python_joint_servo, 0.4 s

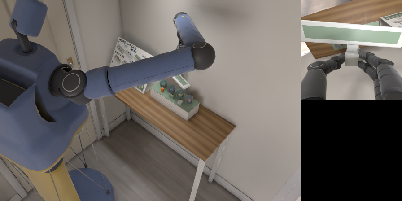R joints 119 57 -122 102 -77 8 74, 766 -485 348, 9 -4 -99, 54 84 2, 31, tips 0 -28 176, 15 26 178, -15 26 177. Torso joints 824. Base. Camera -535 -935 1441, 61 32 -72, 47 -88 0
arm.servo_j([2.076, 0.998, -2.134, 1.775, -1.349, 0.134, 1.299])
arm.gripper.move(0.031)
arm.move_thumb(0.000, -0.028, 0.176)
arm.move_index(0.015, 0.026, 0.178)
arm.move_middle(-0.015, 0.026, 0.177)
torso.move(0.824)
base.move(0.000, 0.000, 0.000)

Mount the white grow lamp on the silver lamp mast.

arm.servo_j([2.046, 0.871, -2.118, 1.668, -1.298, 0.174, 1.085])
arm.gripper.move(0.017)
arm.move_thumb(0.000, 0.003, 0.163)
arm.move_index(0.015, 0.003, 0.169)
arm.move_middle(-0.015, 0.002, 0.169)
torso.move(0.825)
